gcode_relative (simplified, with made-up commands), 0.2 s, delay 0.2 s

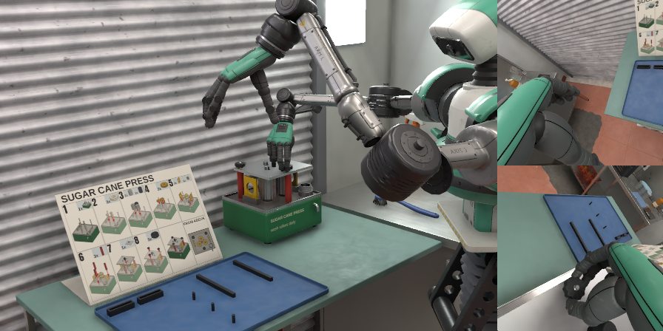R 445 -530 228, 0 -1 -100, 19 98 -1, 24, tips 15 26 124, 24 67 125, 6 63 125, -10 40 65, -21 39 58. L 506 209 525, 0 0 -100, -100 0 0, 96, tips 15 12 123, 21 -106 124, 4 -106 125, -13 -107 122, -28 -104 102. Base. Camera 403 1315 739, 8 -96 -26, -100 -8 -4

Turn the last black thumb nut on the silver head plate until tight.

T1 G91 G1 X-1.0 Y0.0 Z-0.2 A-0.2 B-0.3 C-22.1 S8.0
T1 M100 (thumb) 0.9 1.2 -0.3
T1 M100 (middle) 0.1 -0.7 -1.0
T1 M100 (ring) 0.1 -0.4 -1.2
T1 M100 (little) 0.1 -0.3 -1.2
